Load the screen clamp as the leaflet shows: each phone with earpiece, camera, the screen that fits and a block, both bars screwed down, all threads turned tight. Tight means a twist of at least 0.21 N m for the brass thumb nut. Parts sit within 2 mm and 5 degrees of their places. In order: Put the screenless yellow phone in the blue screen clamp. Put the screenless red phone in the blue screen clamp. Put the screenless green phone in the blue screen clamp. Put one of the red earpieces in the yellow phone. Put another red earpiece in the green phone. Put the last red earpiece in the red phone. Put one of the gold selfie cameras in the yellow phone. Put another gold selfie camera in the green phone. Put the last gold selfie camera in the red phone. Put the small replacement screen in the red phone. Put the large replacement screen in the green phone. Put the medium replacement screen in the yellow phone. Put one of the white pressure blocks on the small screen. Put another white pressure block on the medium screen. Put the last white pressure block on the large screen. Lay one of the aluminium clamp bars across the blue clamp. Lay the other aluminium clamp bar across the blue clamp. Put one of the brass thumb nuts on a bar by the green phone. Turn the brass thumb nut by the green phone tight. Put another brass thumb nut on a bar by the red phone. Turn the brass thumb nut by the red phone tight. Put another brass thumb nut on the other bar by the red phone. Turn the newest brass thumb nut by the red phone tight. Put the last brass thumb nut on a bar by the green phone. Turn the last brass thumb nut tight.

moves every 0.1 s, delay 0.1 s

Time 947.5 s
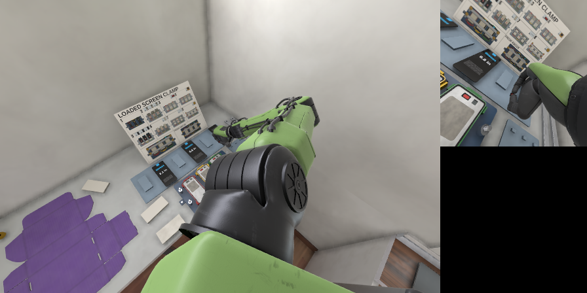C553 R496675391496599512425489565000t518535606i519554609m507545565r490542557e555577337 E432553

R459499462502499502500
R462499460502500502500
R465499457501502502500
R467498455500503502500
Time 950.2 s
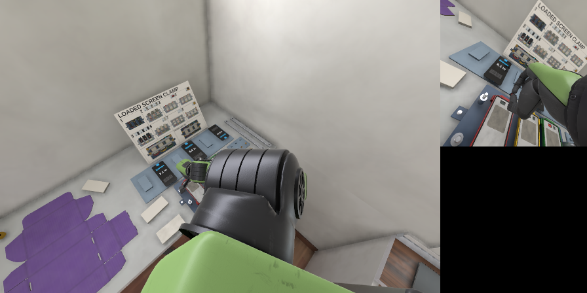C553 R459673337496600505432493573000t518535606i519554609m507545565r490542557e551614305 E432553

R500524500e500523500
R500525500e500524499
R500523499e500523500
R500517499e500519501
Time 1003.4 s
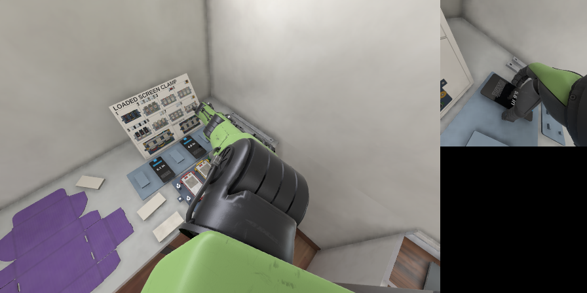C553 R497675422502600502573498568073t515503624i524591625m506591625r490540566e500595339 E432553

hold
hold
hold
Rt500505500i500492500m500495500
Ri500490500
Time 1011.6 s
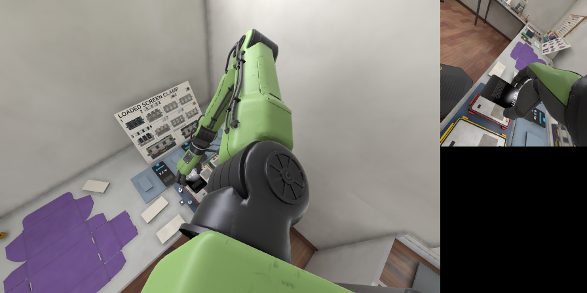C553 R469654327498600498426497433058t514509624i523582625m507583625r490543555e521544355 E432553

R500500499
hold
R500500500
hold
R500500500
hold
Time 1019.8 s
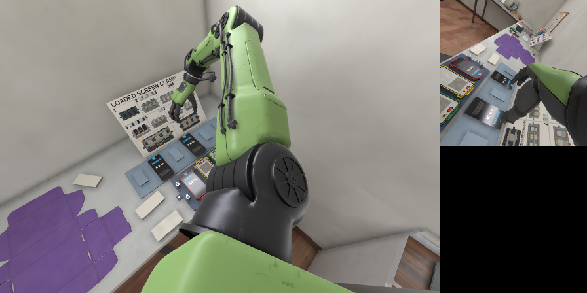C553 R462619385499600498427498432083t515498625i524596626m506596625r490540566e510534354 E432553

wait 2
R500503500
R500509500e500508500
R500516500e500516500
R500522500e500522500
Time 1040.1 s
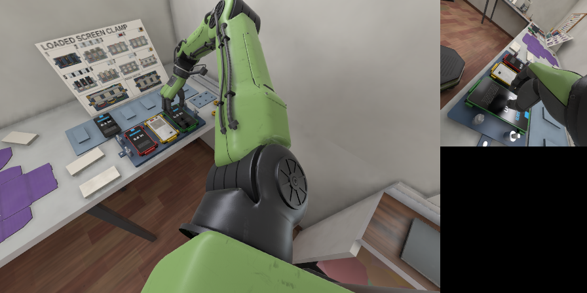C553 R454611382497600497428496430021t514530624i524565625m506565625r490540566e507530353 E432553

R500485499e500483500
hold
hold
hold
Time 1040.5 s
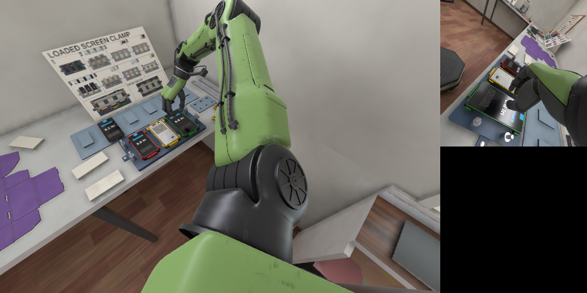C553 R454611382497600497428496430022t515528624i524565625m506565625r490540566e507529353 E432553

hold
hold
R505493506498503500500t500493500i500507500m500507500
R512489514497508500500t500485500i500515500m500515500
R521490526497512500500t500478500i500522500m500522500
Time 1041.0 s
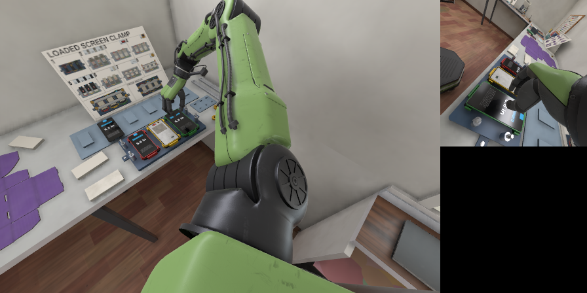C553 R455610383497600496427495431025t515527624i524567625m506567625r490540566e507529353 E432553

R527494533500515499500t500479500i500520500m500521500
R530498537501517499500i500513500
R532500537502517499500
R535500534502517499500
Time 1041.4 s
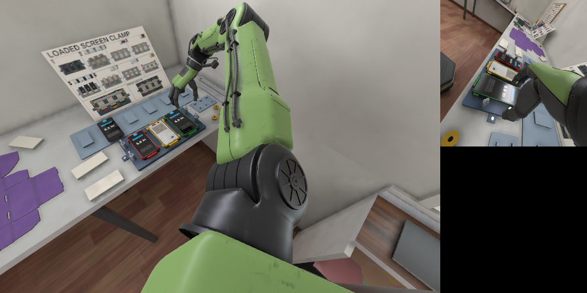C553 R465608395496600495415494448074t515503624i524592626m506592625r490540566e513533354 E432553

R535500530501517499500
R530501524501514499500
R523502518502511498500
R515502512502507498500
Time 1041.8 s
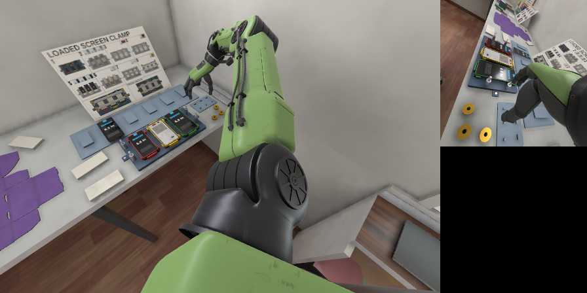C553 R478608407496600498405496468078t515501624i524593626m506593625r490540566e519538354 E432553

R510501508501504499500
R505500504501502499500
hold
R499500500
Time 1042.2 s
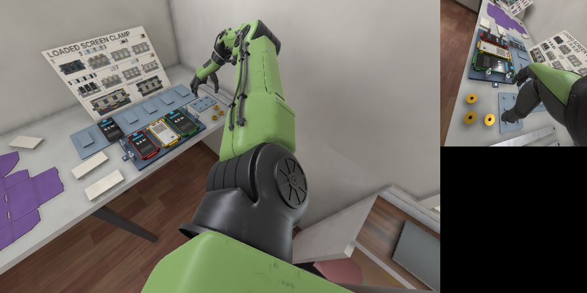C553 R483608411498600499403498476078t515501624i524593626m506593625r490540566e521540354 E432553

hold
hold
hold
B501500503
B503500513
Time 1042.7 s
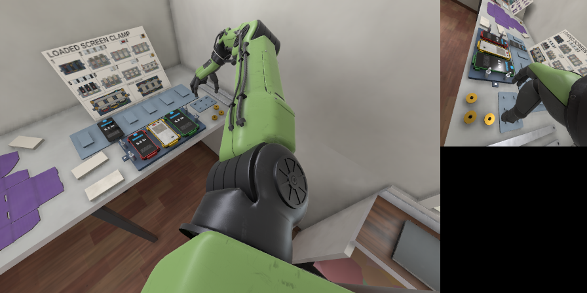C553 R483608411498600500403498476078t515501624i524593626m506593625r490540566e520540354 E432553

B506500528
R497500499 B510500543
B513501555
B515501564
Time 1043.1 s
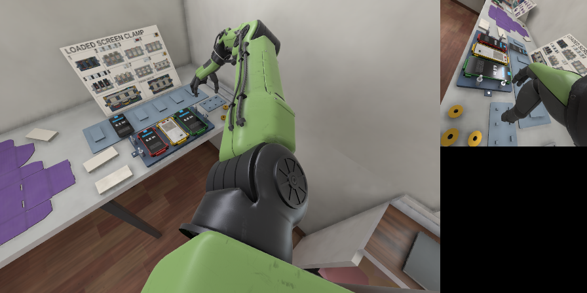C553 R483608411498600499403498475078t515501624i524593626m506593625r490540566e520540354 E432553

R498499500 B517501570
R499499499 B518501573
B517501574
B516501571
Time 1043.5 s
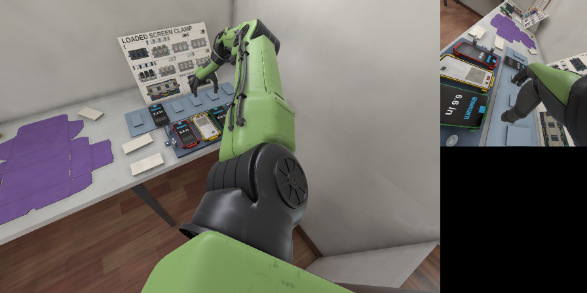C553 R483608411498600499403498475078t515501624i524593626m506593625r490540566e520540354 E432553

B515501565
B513501556
B509501544
R502500500 B506500531
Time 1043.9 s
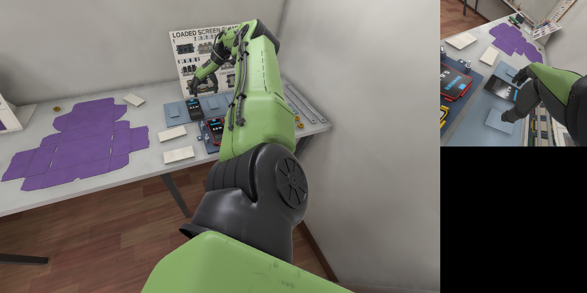C553 R483608411499600499403499475078t515501624i524593626m506593625r490540566e521540354 E432553

B503500516
R504499500
hold
hold
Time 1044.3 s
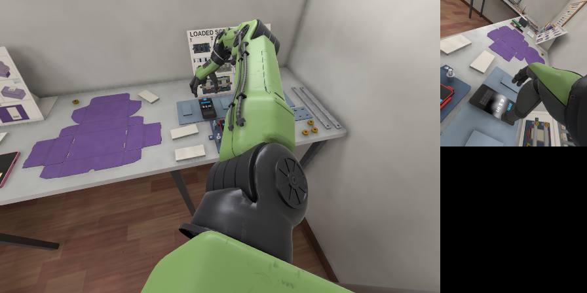C553 R483608411499600500403499475078t515501624i524593626m506593625r490540566e521540354 E432553

R499500499
hold
hold
hold
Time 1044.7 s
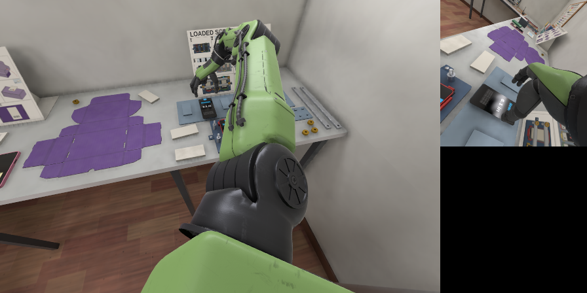C553 R483608411498600499403498475078t515501624i524593626m506593625r490540566e521540354 E432553

R501510497
R501519495500501500500
R502520495500502501500
R501513496
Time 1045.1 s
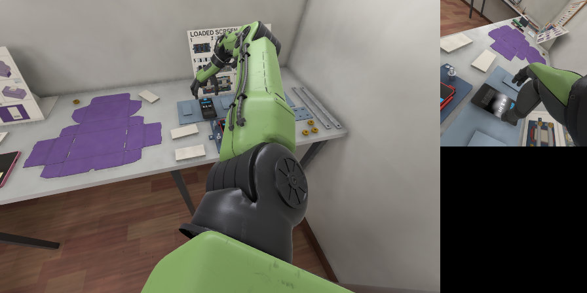C553 R484612410498600499403498476078t515501624i524593626m506593625r490540566e522541354 E432553

R500506498
hold
hold
hold
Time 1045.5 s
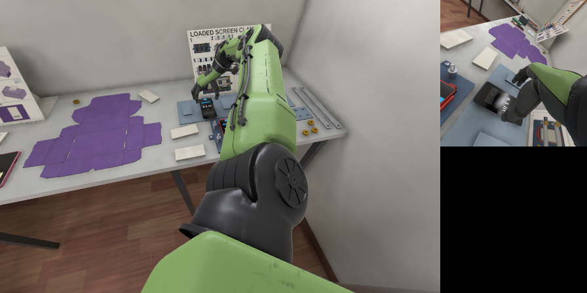C553 R484616409498600500403498477078t515501624i524593626m506593625r490540566e523542354 E432553

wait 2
R500500499
R500505499e500505500
R500513500e499513500
R500521500e500521500
R500525501e500523500
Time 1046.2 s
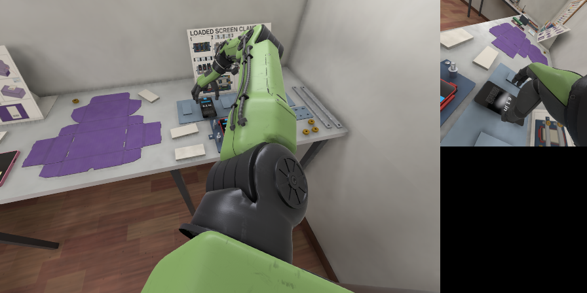C553 R484616409498600500403498477078t515501624i524593626m506593625r490540566e523542354 E432553

R500523500e500523500
R500518500e499519500
hold
hold
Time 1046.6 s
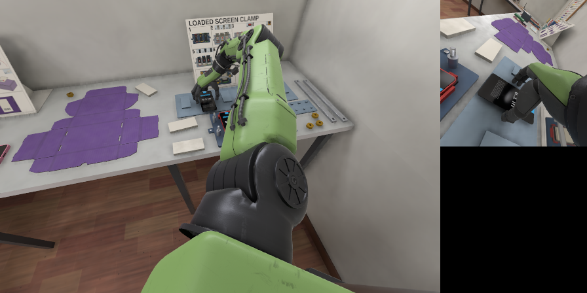C553 R484616409498600500403498477078t515501624i524593626m506593625r490540566e523542354 E432553

hold
hold
hold
Rt500506500i500498500m500497500
Rt500507500i500490500m500495500
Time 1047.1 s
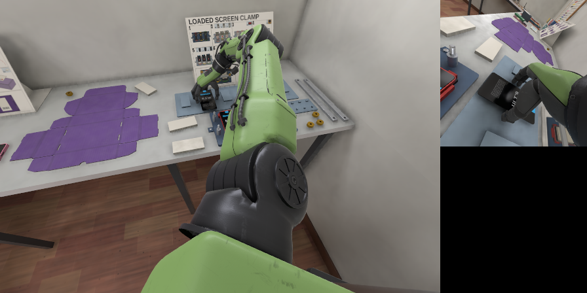C553 R484616409498600500403498477078t515501624i524593626m506593625r490540566e523542354 E432553

Rt500507500m500495500
Rt500505500i500496500m500495500
Rt500501500i500502500m500495500
Rt500503501i500499500m500499500
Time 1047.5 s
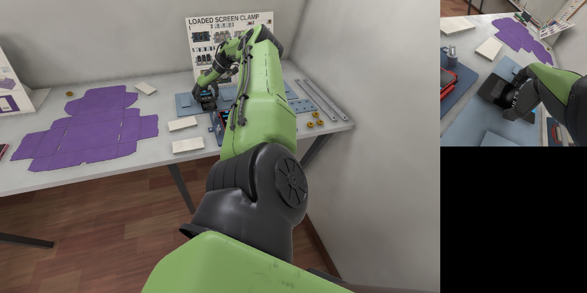C553 R484616409498600500403498477066t515506624i524587626m506587625r490540566e523542354 E432553

Rt500508501i500496500m500498500r500500499
Rt500513500i500494500m500496500r500500497
Rt500513499i499494500m500495499
Rr500500497
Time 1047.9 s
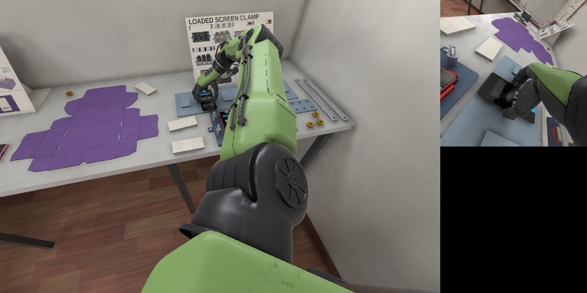C553 R484616409498600500403498477064t515508625i524587626m506587625r490540564e523542354 E432553

Rt501511499r500500497
hold
Rr500500497
hold
R500498500r500501497
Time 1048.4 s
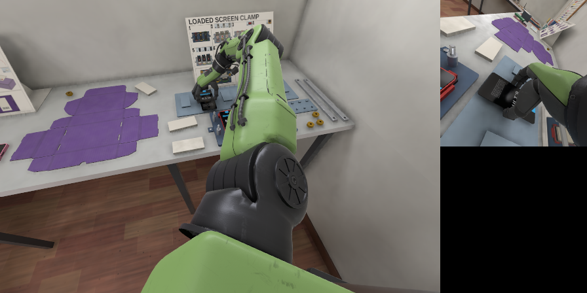C553 R484616409498600500403498477063t515508624i523587626m506587625r490540559e523542354 E432553

R500495500e499495500
R500490500e499489500
R500485499r500501499e500484500
R500481499e500480500
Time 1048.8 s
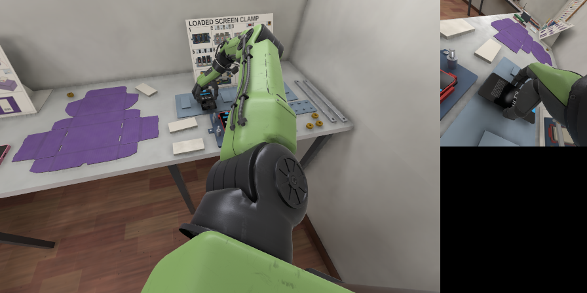C553 R484616409498600500403498477063t515508624i523587626m506587625r490541557e523543354 E432553

R500477499e499478500
R500473500r500501499e499476500
R500470500e498475500
R500471499e498475500
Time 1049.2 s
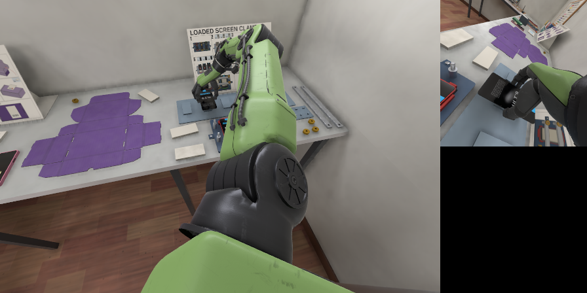C553 R484615409497600499403497477063t515508624i523587626m506587625r490543556e523543354 E432553

R500474499e499476500
R500476499e499477500
R500477499e499477500
R500475498e499476500
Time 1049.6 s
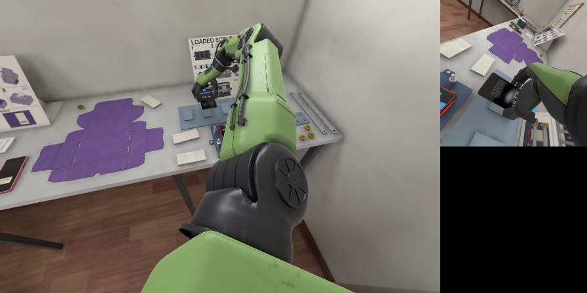C553 R484614410497600499403497477063t515508624i523587626m506587625r490543556e523543354 E432553

R500475499e499476500
R500475499e499476500
R500475499e499476500
R500475499e499476500
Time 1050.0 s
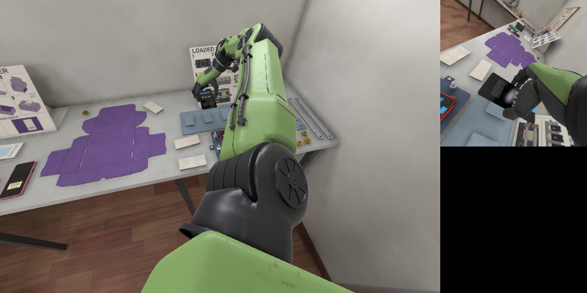C553 R484614410497600499403497477063t515508624i523587626m506587625r490543556e523543354 E432553

R500475499e499476500
R500476498e499476500
R500476498e499477500
R500476499e500477500
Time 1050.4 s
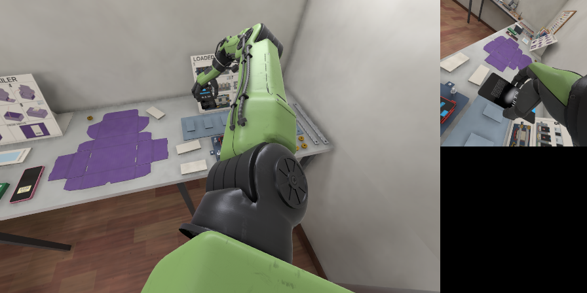C553 R484614409497600499403497477063t515508624i523587626m506587625r490543556e523543354 E432553

R500475499e499476500
R500476499e499477500
R500476499e499477500
R500475499e499476500
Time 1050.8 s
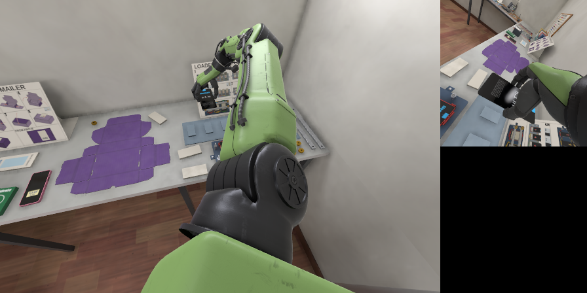C553 R484614409497600499403497477063t515508624i523587626m506587625r490543556e523543354 E432553

R500475499e499476500
R500476499e499477500
R500476499e500477500
R500477499e500477500
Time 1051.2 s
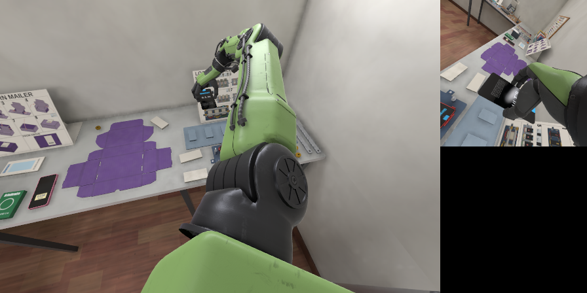C553 R484615409497600499403497477063t515508624i523587626m506587625r490543556e523543354 E432553

R500480499e500477500
R500485499e501482500
R500490499e500488500
R500494500
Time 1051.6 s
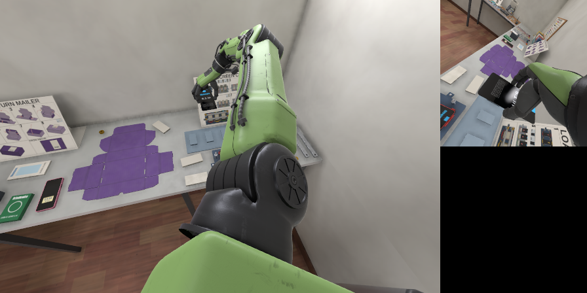C553 R484616409498600500403498477063t515508624i523587626m506587625r490543556e523542354 E432553

hold
R500499500
hold
hold
R507509496
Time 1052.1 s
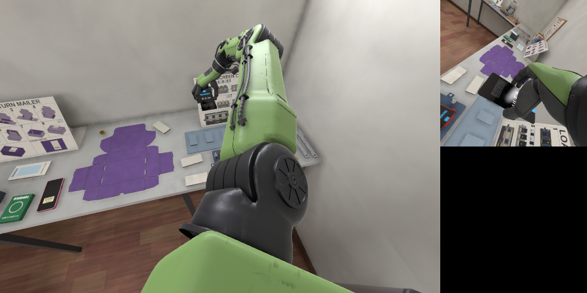C553 R484616409497600499403497477063t515508624i523587626m506587625r490543556e523542354 E432553

R515520492499499500500
R524531486498498500500
R528536483
R530539481499499501500
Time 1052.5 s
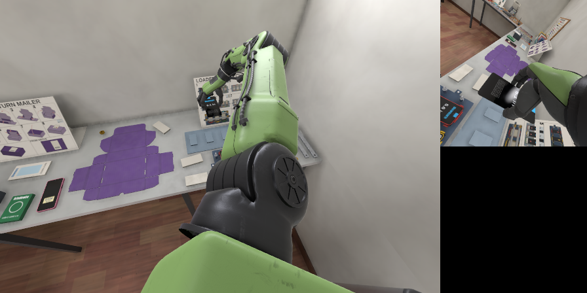C553 R491625405497600498403497475063t515508624i523587626m506587625r490543556e527545354 E432553

R531538479499499501500
R531537478
R532536478
R532535477
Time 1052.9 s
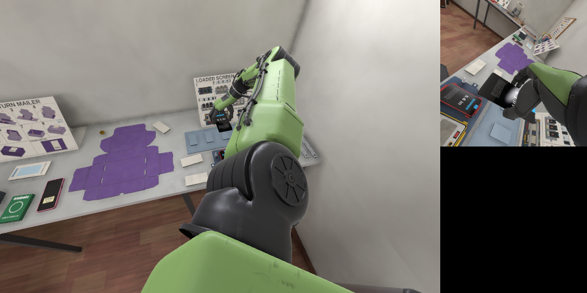C553 R503641397496600496403495474063t515508624i523587626m506587625r490543556e536552351 E432553

R533533475
R533532474
R533532473501501500500
R533531472t499511500i501494500
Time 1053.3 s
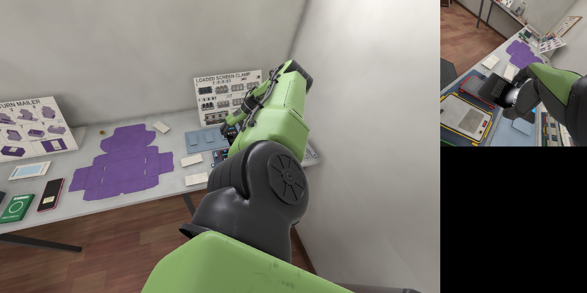C553 R517655387496600497403495474063t515508624i523587626m506587625r490543556e545558347 E432553

R532529472501502500500
R528523476501502499500
R522518481
R514511487501501499500t502511499i499494500m499495500
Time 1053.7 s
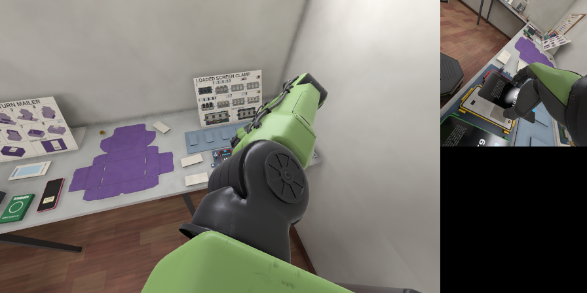C553 R529666376496600498403496477063t514508624i525586626m506587625r490543556e554564341 E432553

R508507492
R503503496
hold
hold
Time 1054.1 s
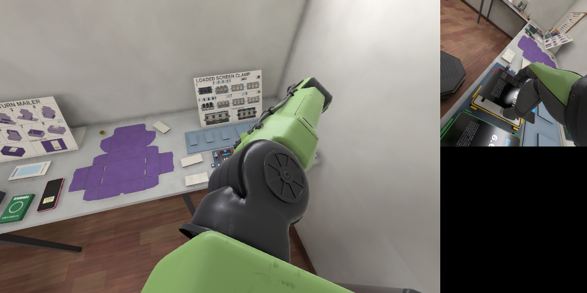C553 R533669373497600499403497478063t515509624i524587626m506587625r490543556e557565339 E432553

hold
R500499500
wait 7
R500498501500500501500
R501496502
R501496502500500501500
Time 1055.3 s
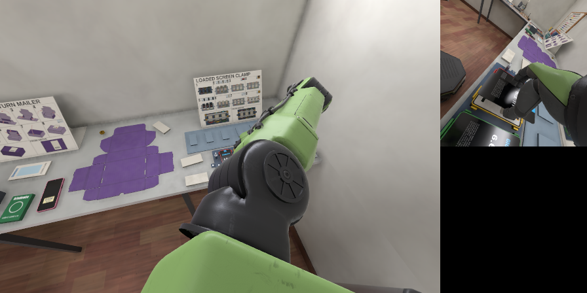C553 R533669374497600499403496478063t515509624i524587626m506587625r490543556e557565339 E432553

hold
hold
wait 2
R499501498
R499503497501500500500
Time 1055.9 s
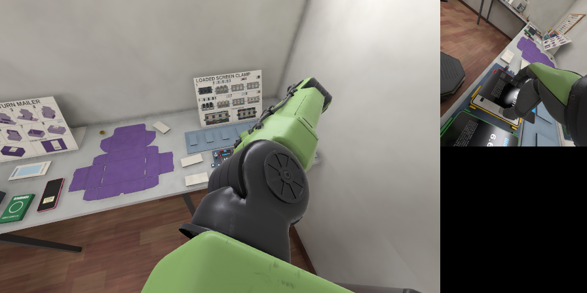C553 R533668374496600499403495477063t515509624i524587626m506587625r490543556e557565339 E432553

hold
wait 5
R500500499
R500505499e500505500
R500513499e500513500
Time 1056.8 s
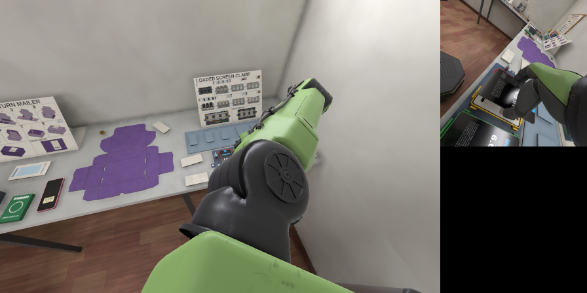C553 R533669373496600499403496477063t515509624i524587626m506587625r490543556e558566339 E432553

R500521500e501520499
R500525501e501524499
R500526501e501525499
R500521501e500523500
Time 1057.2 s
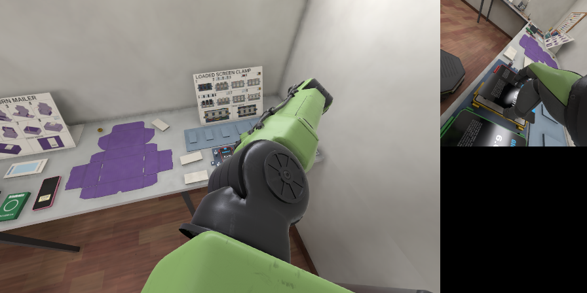C553 R533669373496600500403496478063t515509624i524587626m506587625r490543556e558566339 E432553

R500514500e499515501
R500505500
Ri499493500m501495500
hold
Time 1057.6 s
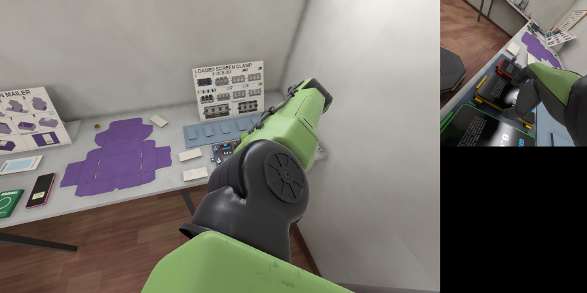C553 R533669374496600499403496477063t515508624i524586626m506587625r490543556e558566339 E432553

hold
hold
Rt500506500i499497500m500497500
Rt500501500i500499500m500499500
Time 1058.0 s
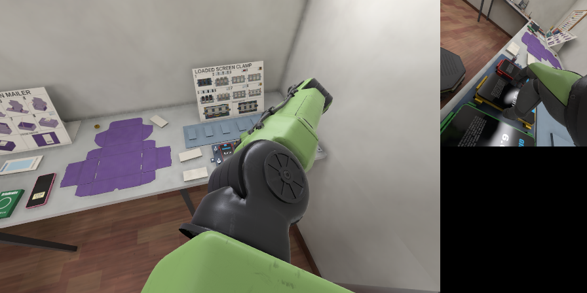C553 R533669373496600499403496477063t515508624i524586626m507587626r490543556e558566339 E432553

Rt500499500i500501500m500501500
Rt500498500i500503500m500503500
Rt500497500i500504500m500504500
Rt500493500i500505500m500505500r500499502
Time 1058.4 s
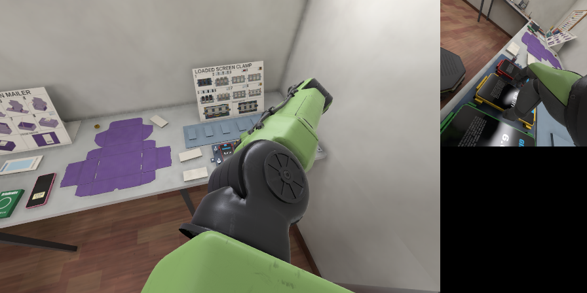C553 R533669373496600499403496477068t515506624i524589626m507589626r490543556e558566339 E432553

Rt500494500i500503500r500499505
Rt500497500r500499506
Rr500499506
Rr500499505
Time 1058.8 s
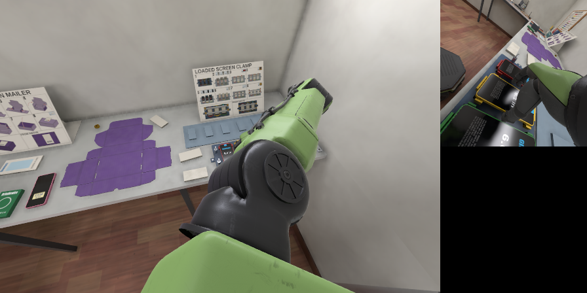C553 R533669373496600499403496477077t515500624i524592626m507593626r490542561e558566339 E432553

Rr500499504
hold
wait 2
R500498500
R500492500e500492500
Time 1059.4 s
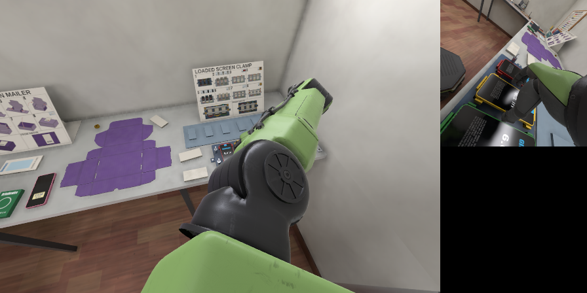C553 R533669373496600499403496477077t515500624i524592626m507593626r490540566e558566339 E432553

R500483500e500483500
R500476499e500477500
R500476498e500476500
R500480499e500480500
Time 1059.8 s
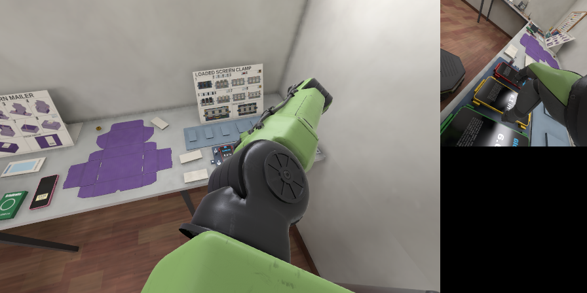C553 R533669374496600499403496477077t515500624i524592626m507593626r490540566e558566339 E432553

R500488499e500488500
hold
hold
R498500500t500503501
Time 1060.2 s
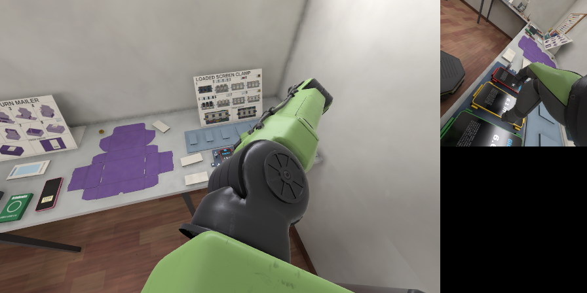C553 R533669373496600499403496477077t515500624i524592626m507593626r490540566e558566339 E432553

R487498497498499501500t500507501i500496500m500496500
R474496492495499502500t500506500
R461494487493498503500t500503500i500496500m500496500
R453493482492498503500t500498500i500501500m500500499
